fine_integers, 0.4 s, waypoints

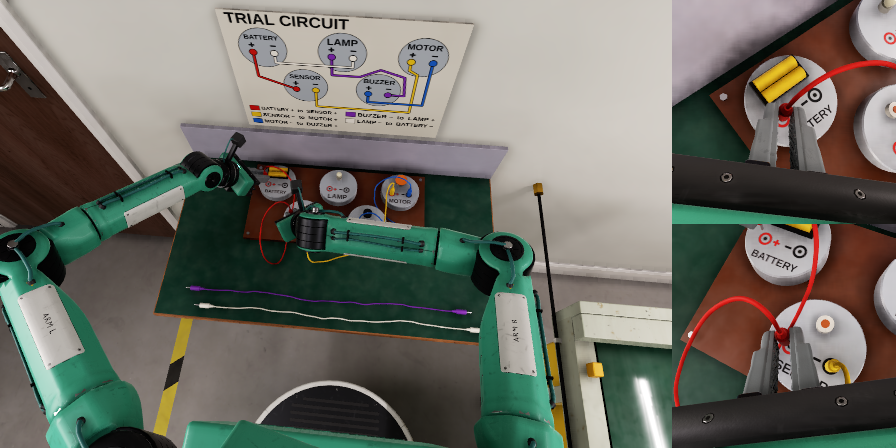R 628 148 81, 53 37 -76, 57 -82 0, 11. L 733 244 82, 45 -45 -77, -71 -70 0, 11. Camera 167 -13 1047, 42 5 -91, 10 -100 -1
62844,14842,8130,-26447,-8374,-9683,1084,73273,24427,8224,25205,-10557,9163,1056

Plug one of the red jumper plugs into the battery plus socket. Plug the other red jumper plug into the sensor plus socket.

62777,14670,8101,-26446,-8373,-9686,0,73231,24419,8126,25206,-10553,9161,0
